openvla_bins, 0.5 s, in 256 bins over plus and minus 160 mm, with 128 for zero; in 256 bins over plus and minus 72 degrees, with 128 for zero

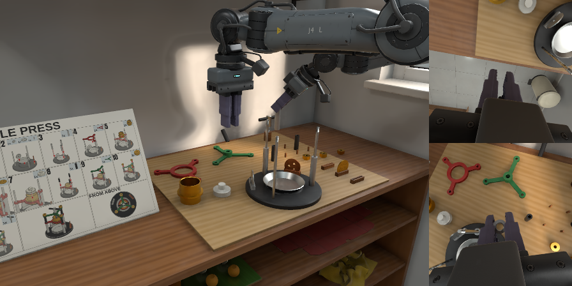R 205 -119 1059, -56 60 57, 49 -32 81, 16. L 36 -52 763, 0 94 35, 86 -18 48, 13. Base. Camera 505, -1 -93 -36

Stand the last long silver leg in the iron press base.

111 123 15 128 128 128 0 128 128 128 128 128 128 34 128 128 128
